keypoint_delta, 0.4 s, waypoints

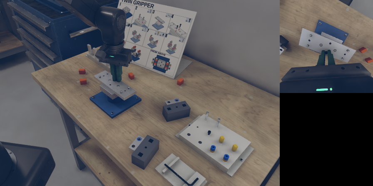R -90 484 693, 0 100 0, -95 0 33, 8. Base. Camera 1386, 0 63 78, 100 1 0

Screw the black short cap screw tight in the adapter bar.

R500500500514499494485499504 B500500500
